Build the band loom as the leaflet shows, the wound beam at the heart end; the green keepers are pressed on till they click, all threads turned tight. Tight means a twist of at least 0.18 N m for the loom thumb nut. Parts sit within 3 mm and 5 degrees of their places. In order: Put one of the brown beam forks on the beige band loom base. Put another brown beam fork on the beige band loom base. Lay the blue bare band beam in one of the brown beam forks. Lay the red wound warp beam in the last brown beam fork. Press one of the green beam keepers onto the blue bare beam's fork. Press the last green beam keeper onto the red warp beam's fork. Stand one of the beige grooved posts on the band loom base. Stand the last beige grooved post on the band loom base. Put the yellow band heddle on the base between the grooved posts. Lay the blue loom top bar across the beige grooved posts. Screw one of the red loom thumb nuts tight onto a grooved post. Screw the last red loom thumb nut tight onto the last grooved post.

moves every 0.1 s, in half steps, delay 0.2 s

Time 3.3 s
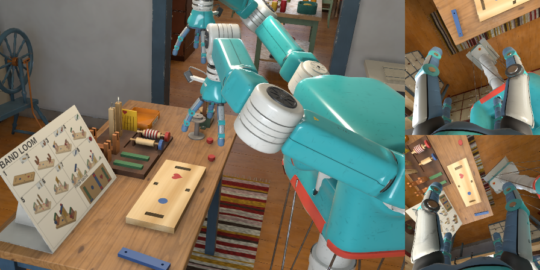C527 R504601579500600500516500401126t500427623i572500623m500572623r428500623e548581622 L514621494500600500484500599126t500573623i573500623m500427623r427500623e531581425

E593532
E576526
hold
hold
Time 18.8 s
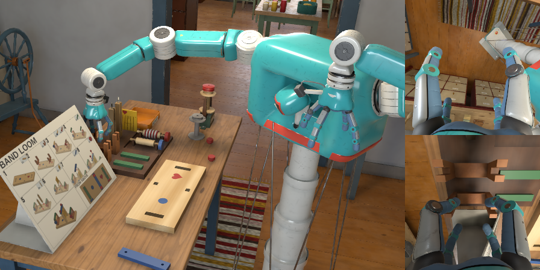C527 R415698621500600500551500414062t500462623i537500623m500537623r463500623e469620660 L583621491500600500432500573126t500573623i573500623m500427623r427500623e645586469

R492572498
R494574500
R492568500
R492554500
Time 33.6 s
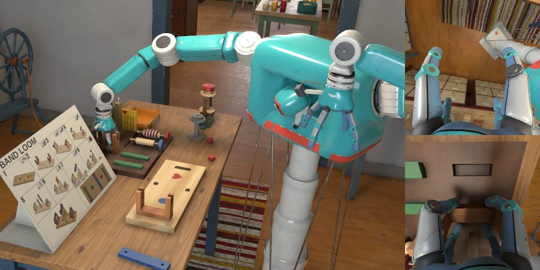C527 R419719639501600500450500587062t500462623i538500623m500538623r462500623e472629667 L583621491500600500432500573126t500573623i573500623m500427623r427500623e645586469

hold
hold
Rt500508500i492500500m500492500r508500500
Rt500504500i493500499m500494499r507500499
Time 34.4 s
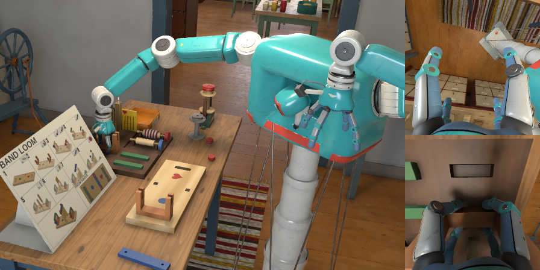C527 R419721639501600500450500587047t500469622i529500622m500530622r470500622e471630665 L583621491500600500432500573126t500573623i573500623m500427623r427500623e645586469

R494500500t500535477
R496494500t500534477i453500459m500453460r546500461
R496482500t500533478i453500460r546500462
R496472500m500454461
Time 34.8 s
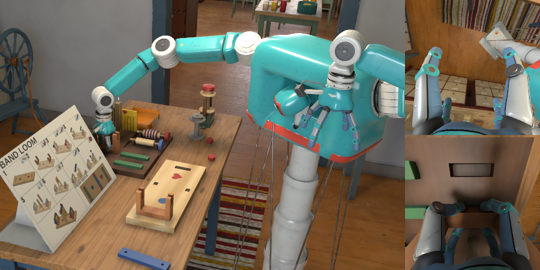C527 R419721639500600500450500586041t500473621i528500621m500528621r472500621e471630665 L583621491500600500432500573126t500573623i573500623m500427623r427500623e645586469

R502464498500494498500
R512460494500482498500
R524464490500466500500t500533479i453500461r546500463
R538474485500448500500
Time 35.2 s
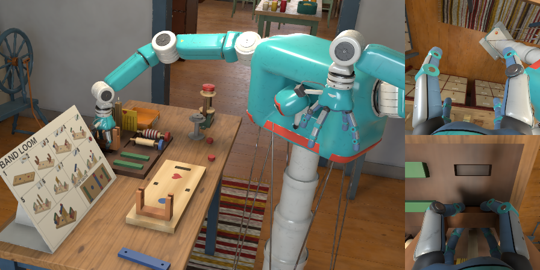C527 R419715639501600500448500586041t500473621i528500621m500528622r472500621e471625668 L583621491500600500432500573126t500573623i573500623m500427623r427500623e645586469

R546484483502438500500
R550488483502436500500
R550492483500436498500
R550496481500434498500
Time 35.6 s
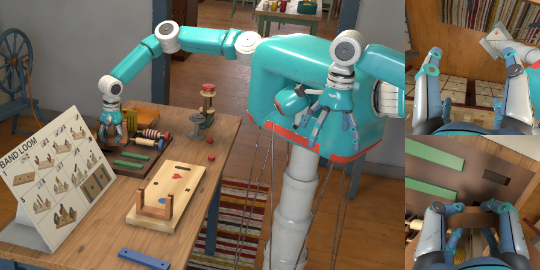C527 R428708636500600501422500562041t500473621i528500621m500528622r472500621e473617675 L583621491500600500432500573126t500573623i573500623m500427623r427500623e645586469

R550500481500436498500t500532479i454501462r545501463e506476510
R550502483500436498500e504478506
R550502481500436500500
R552504483500436500500
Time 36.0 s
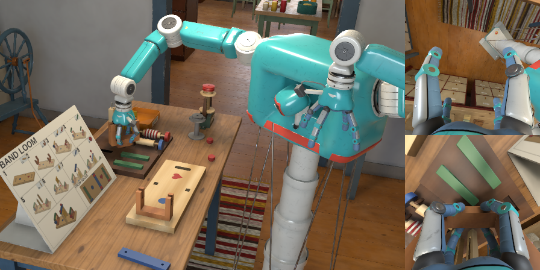C527 R440707632500600501402500517041t500473621i528500621m500528622r472500621e475613679 L583621491500600500432500573126t500573623i573500623m500427623r427500623e645586469

R550502481500436498500i453501461r546501462
R550502481500436498500
R550502481500436500500
R552502483500436500500
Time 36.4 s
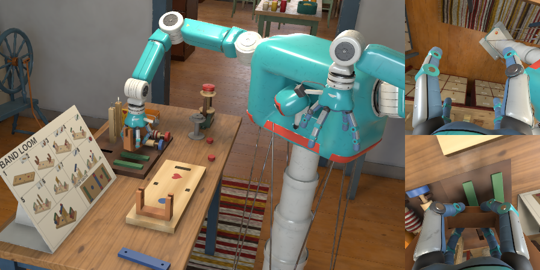C527 R452707628500600500405500469041t500473621i528500621m500528622r472500621e476611681 L583621491500600500432500573126t500573623i573500623m500427623r427500623e645586469

R552504483500436498500i453501461m501454460r546501462
R550504483502436498500i453501461r546501462
R552504481502436498500i453501461m501454460r546501462
R552504481500436500500i453501461m501454460r546501462e490498482
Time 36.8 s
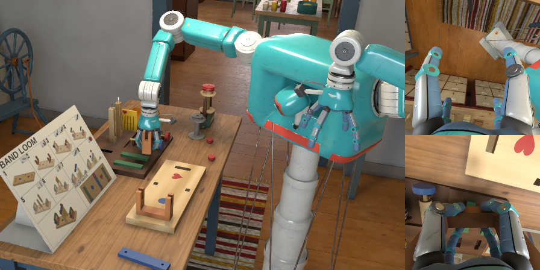C527 R464706624500600500431500427041t500473621i528500621m500528621r472500621e476611682 L583621491500600500432500573126t500573623i573500623m500427623r427500623e645586469

R552504481500436500500i453501461m501454460r546501462
R550506481500436500500i453501461m501454460r546501462
R550508481500436498500i454501461m501454460r546501463
R552506481500436498500t500532480i454501461m501454460r546501463
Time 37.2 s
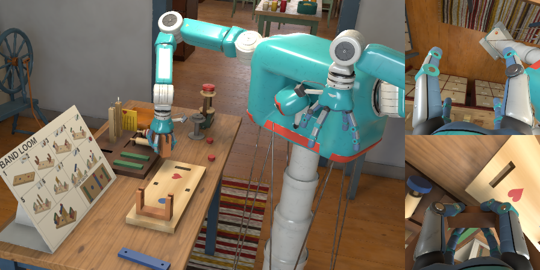C527 R477707620499600500474500403041t500473621i528500621m500528621r472500621e475611679 L583621491500600500432500573126t500573623i573500623m500427623r427500623e645585469

R550506483502438500500i454502461m501454460r546502463
R548506483502440500500i454502461m501454460r546502463
R540508485500450500500i454502461m501454460r546502463
R526512489500464500500i454502461m501454460r545502463
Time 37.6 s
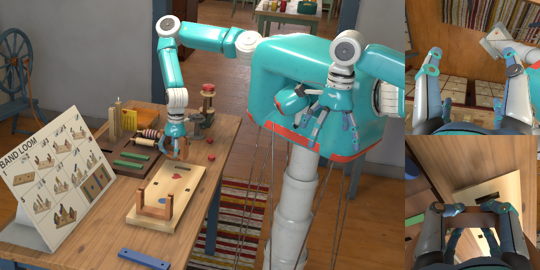C527 R489708616500600500522500402041t500473621i528500621m500528621r472500621e473614676 L583621491500600500432500573126t500573623i573500623m500427623r427500623e645585469

R514514496500480498500i454502461m501454460r545502463
R504516500500492498500i454502461m501454460r545502463
R496514500i454502461m501454460r545502463
R496512500i454502461m501454460r545502462
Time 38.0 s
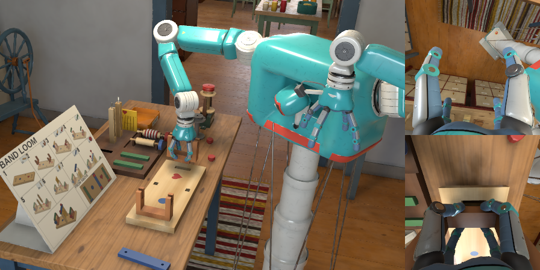C527 R496709613500600500549500413041t500473621i528500621m500528621r472500621e472617672 L583621491500600500432500573126t500573623i573500623m500427623r427500623e645585469

R496510500i454502461m501454460r545502462
R496508500i454502461m501454460r545502462
Ri454502461m501454460r545502463
Ri454502461m501454460r545502463
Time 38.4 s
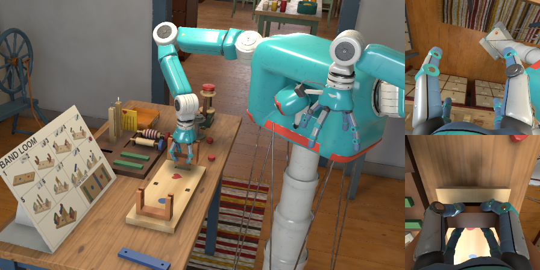C527 R496712613500600500550500413041t500473621i528500621m500528621r472500621e472619671 L583621491500600500432500573126t500573623i573500623m500427623r427500623e645585469

Ri454502462m501454460r545502463
Ri454502462m501454460r545502463
Rt500532481i454502462m501454460r545502463
Ri454502461m501454460r545502463
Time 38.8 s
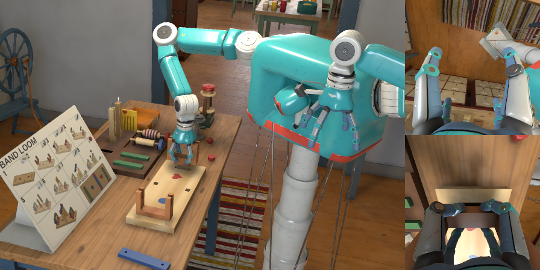C527 R496712613500600500550500413041t500473621i528500621m500528621r472500621e472619671 L583621491500600500432500573126t500573623i573500623m500427623r427500623e645585469

Ri454502461m501454460r545502463
Ri454502461m501454460r545502463
Ri454502461m501454460r545502463
R498502500t500531481i454502461m501454460r545502463
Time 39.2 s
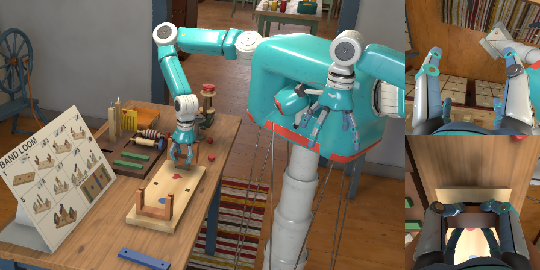C527 R496712613500600500550500413041t500473621i528500621m500528621r472500621e472619671 L583621491500600500432500573126t500573623i573500623m500427623r427500623e645585469

Ri454502461m501454460r545502463
Ri454502462m501454460r545502464
Ri454502461m501454459r545502463
Ri453502461m501454459r545502463
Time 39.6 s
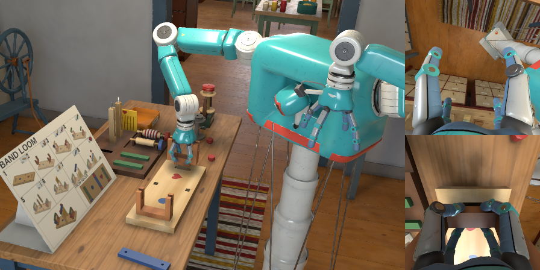C527 R496712613500600500550500413041t500473621i528500621m500528621r472500621e472619671 L583621491500600500432500573126t500573623i573500623m500427623r427500623e645585469

Ri453502461m501454459r545502463
R498508500498500500500i453502461m501454459r545502463
R500514500496500498500i454502461m501454459r545502463
R500518500496500498500i454502461m501454459r545503463
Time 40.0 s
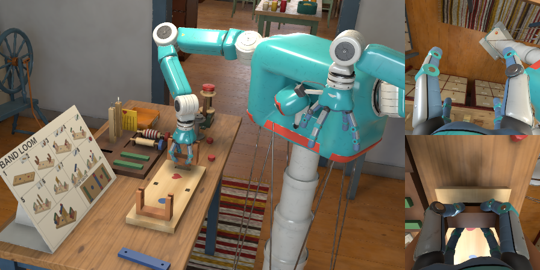C527 R496712613500600500550500413041t500473621i528500621m500528621r472500621e472619671 L583621491500600500432500573126t500573623i573500623m500427623r427500623e645585469

R498522500i453502461m501454459r545503463
R496526500i453502461m501454459r545503463
R498526500t500531482i453502461m501454459r545503463
R498526500i454503461m501454460r545503463
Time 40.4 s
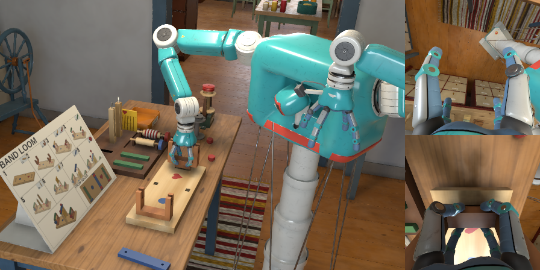C527 R497716613501600498550498413041t500473621i528500621m500528621r472500621e472621671 L583621491500600500432500573126t500573623i573500623m500427623r427500623e645585469

R496524500i454503462m501454460r545503463e492512476
R496514500i454503462m501454460r545503463e494510478
R496508500i454503463m501454460r545503463
Ri454503462m501454460r545503463
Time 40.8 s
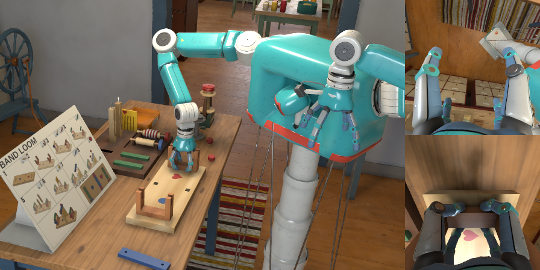C527 R497720613501600498550498413041t500473621i528500621m500528621r472500621e472624669 L583621491500600500432500573126t500573623i573500623m500427623r427500623e645586469

Ri454503463m501454460r545503463
Rt500524488i461502475m501461473r538502475
Rt500509497i484501495m501484494r515501495
Rt500499500i501500500m500501500r499500500
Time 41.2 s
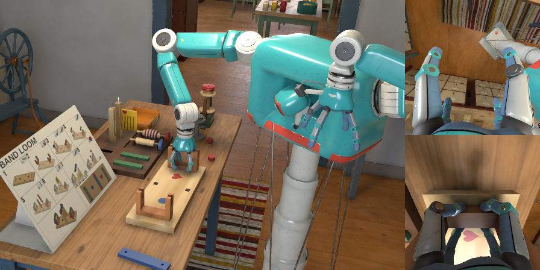C527 R497720613501600498550498413041t500473621i528500621m500528621r472500621e471624669 L583621491500600500432500573126t500573623i573500623m500427623r427500623e645586469

Rt500498500i502500500m500502500r498500500
Rt500497500i504500500m500503500r497500500
Rt500496500i504500501m500503500r497500500
Rt500493502i508500502m500507501r494500501
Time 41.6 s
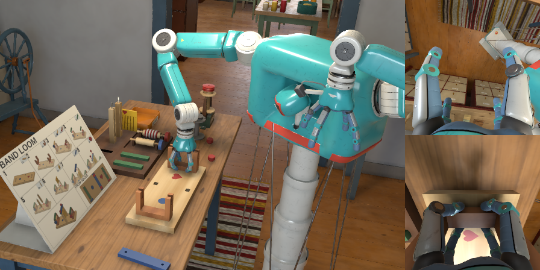C527 R497720613501600498550498413045t500471621i529500621m500530622r470500622e471624669 L583621491500600500432500573126t500573623i573500623m500427623r427500623e645586469

Rt500490502i510500502m500508501r492500501
Rt500489503i511500503m500509502r492500502
Rt500489503i511500503r493500502
R496508504t500490502i511500502m500505501r495500501
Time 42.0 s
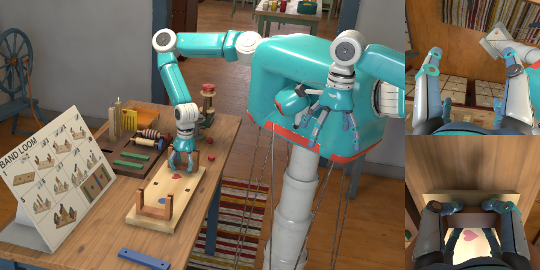C527 R497720613501600498550498413053t500468621i532500621m500535622r466500622e471624669 L583621491500600500432500573126t500573623i573500623m500427623r427500623e645586469

R496498504t500491502i510500503
R498482504i510500502m500498500r501500500
R498456502t500504499i495500499m500494499r506500499
R496434502t500521495i471500492m500475493r525500493
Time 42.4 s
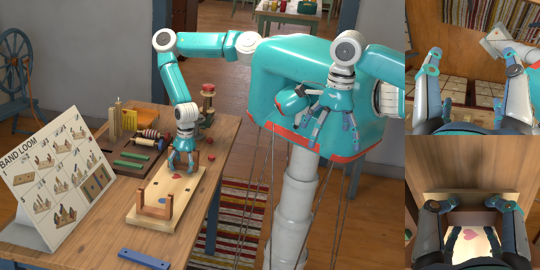C527 R497720613501600498550498413067t500460623i538500623m500541623r459500624e471624669 L583621491500600500432500573126t500573623i573500623m500427623r427500623e645586469

R496416502t500503499i498500499m500498500r502500500
R492410506t500499500i503500500m500504501
R471424527
R449446551t500498501
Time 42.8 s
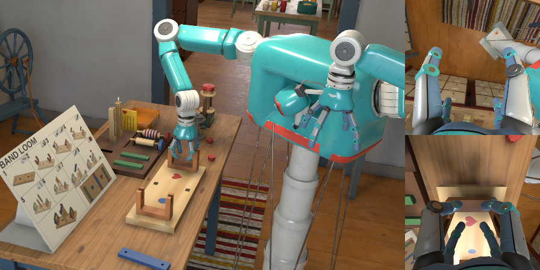C527 R497706613500600498550498413045t500469622i527500621m500527621r473500621e473614673 L583621491500600500432500573126t500573623i573500623m500427623r427500623e645586469

R435468567
R428482573502500498500
R431500571
R433516565502498500500
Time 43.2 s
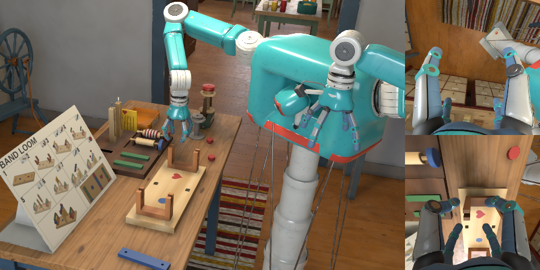C527 R487692623500600498550498413062t500462623i538500623m500537623r463500623e481601687 L583621491500600500432500573126t500573623i573500623m500427623r427500623e645586469

R439532559
R443542555
R447548553502500500500
R449548551
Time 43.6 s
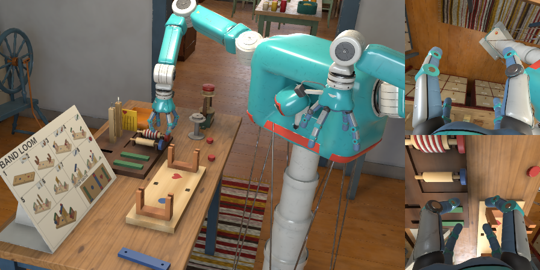C527 R474695637501600499550499413062t500462623i538500623m500537623r463500623e487598694 L583621491500600500432500573126t500573623i573500623m500427623r427500623e645586469

R449546549
R451544549
R461538539
R471528527e494502494
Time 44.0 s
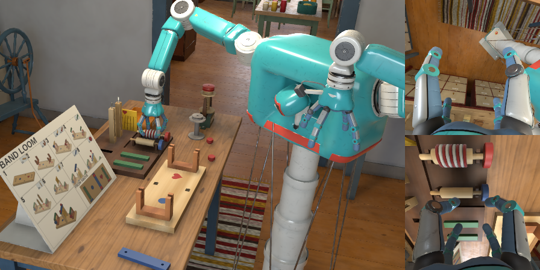C527 R463704648500600499550499413062t500462623i538500623m500537623r463500623e486601694 L583621491500600500432500573126t500573623i573500623m500427623r427500623e645586469

R480516516e494496492
R488508508e498494496
R494504504502500500500e502496502
hold
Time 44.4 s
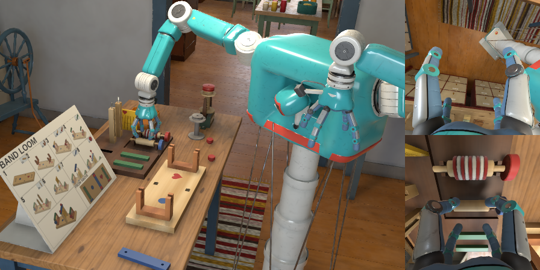C527 R457710654500600500550499413062t500462623i538500623m500537623r463500623e484603692 L583621491500600500432500573126t500573623i573500623m500427623r427500623e645586469

R496502502500500500500
hold
R496506500t500504500i496500501m500496500r504500500
R498522500t500506498i493500499m500492498r508500498
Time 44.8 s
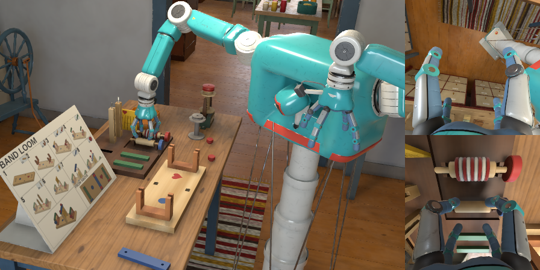C527 R457710655500600500550500413062t500462623i538500623m500537623r463500623e484603692 L583621491500600500432500573126t500573623i573500623m500427623r427500623e645585469

R498538502502498498500t500518494i475500492m500475491r525500491
R496544502t500504499i494500499m500494499r506500499
R496540500t500497502i504500502m500505502r495500502
R496524500t500492503
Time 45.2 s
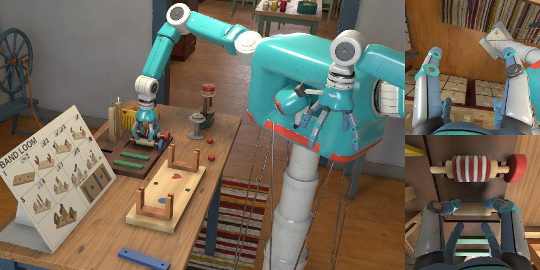C527 R457714655500600501551500414046t500469622i530500622m500529621r472500621e483605691 L583621491500600500432500573126t500573623i573500623m500427623r427500623e645585469

Rm500508502r491500502
Ri503500500
Rr498500500
Rt500504500i495500500m500496500r504500500
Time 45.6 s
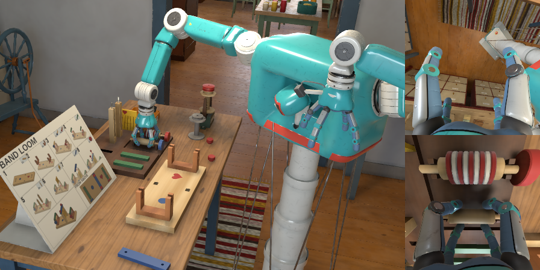C527 R457719655500600501551500414052t500467623i532500623m500532623r468500623e481609689 L583621491500600500432500573126t500573623i573500623m500427623r427500623e645585469

Rt500505500i495500500
R496504502i495500500r505500500
Rt500505500i495500500m500496500r505500500
Rt500505500i495500500m500496500r505500500
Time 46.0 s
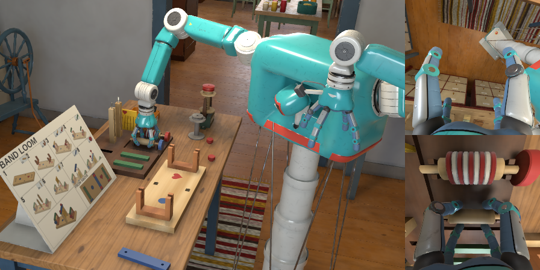C527 R457719655500600501551501414048t500469623i531500623m500531623r469500623e481609689 L583621491500600500432500573126t500573623i573500623m500427623r427500623e645585469

Rm500496500r505500500
Rt500504499i494500498m500495499r506500498
Rt500511495i483500492m500483493r517500493
R494500502t500519491i473500486m500473487r527500486
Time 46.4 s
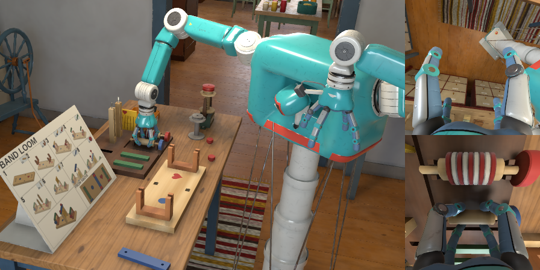C527 R457719655500600501551501414040t500474623i526500623m500527623r473500623e481609689 L583621491500600500432500573126t500573623i573500623m500427623r427500623e645585469

R494490502i475500487m500475487r525500487
R496478498m500476488
R496468482t500515493i477500489m500477489r523500489
R493460464i478500490m500478490r522500490
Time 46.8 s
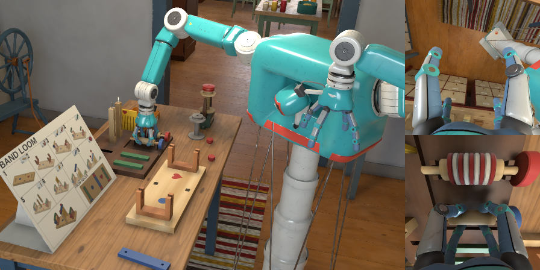C527 R457718655500600501551501414034t500477622i523500622m500524622r476500622e481608689 L583621491500600500432500573126t500573623i573500623m500427623r427500623e645585469

R489464436t500514493i479500490m500479490r521500490
R490472414i480500490m500480490
R490476400t500513494i480500491m500480491r520500491
R492478398
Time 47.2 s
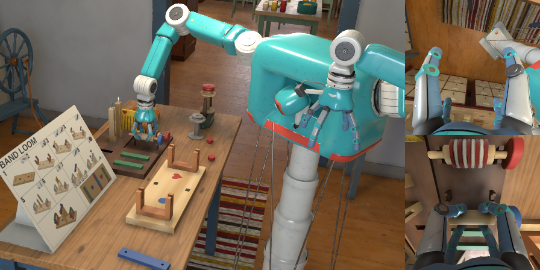C527 R457710647500600501551501414034t500477622i523500622m500524622r476500622e481605689 L583621492500600500432500573126t500573623i573500623m500427623r427500623e645585469

R496480400e469508443
R498480402498502500500e469506435
R500480400e471504431
R502480400
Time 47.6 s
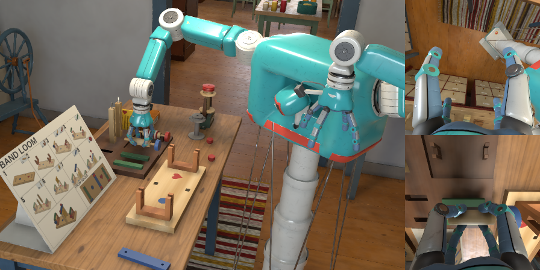C527 R456705625500600501551501414034t500477622i523500622m500524622r476500622e475608679 L583621491500600500432500573126t500573623i573500623m500427623r427500623e645585469

R506480398
R508482400
R514482400
R518480402
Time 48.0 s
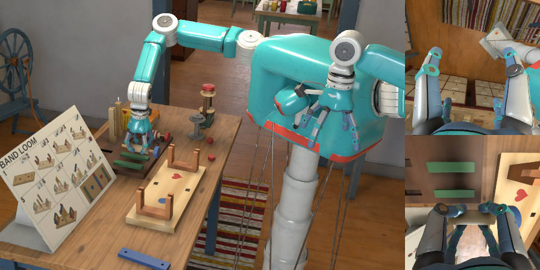C527 R457700603500600500550500414034t500477622i523500622m500524622r476500622e470610665 L583621491500600500432500573126t500573623i573500623m500427623r427500623e645586469

R522480402
R524480402e498500404
R528480405e502496404
R530480407e508496402
